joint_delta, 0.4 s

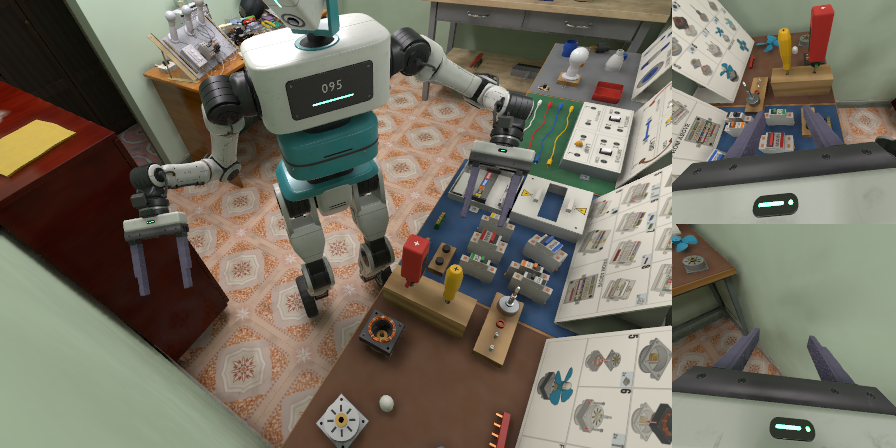R joints -29 11 63 139 -125 79 -17, 312 -501 104, 76 -15 -64, -20 -98 0, 90. L joints -4 55 9 128 -102 63 -17, 454 235 146, 56 -56 -61, -71 -71 0, 70. Torso joints 369. Base. Camera 858 -204 759, -64 15 -75, 33 94 -10

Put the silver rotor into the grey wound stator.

R500500499501498501501500 L495499505500502499497500 B515499411
